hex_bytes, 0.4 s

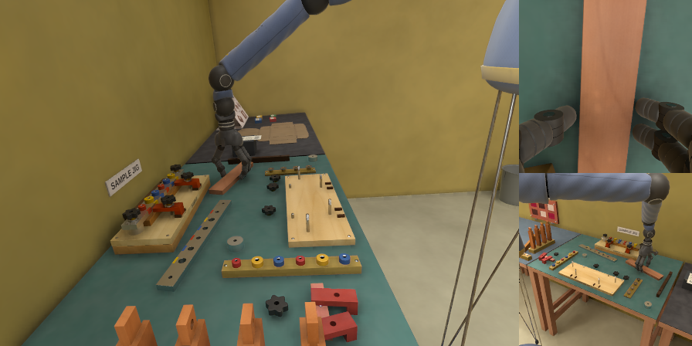R -144 401 1072, 0 100 0, 94 0 -33, 62, tips 0 -43 177, 15 42 178, -15 42 178. Camera 426, -3 36 93, 100 9 0

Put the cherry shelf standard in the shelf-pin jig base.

7FB8058177F180480AC288008F57C380074E7DC8007587DC
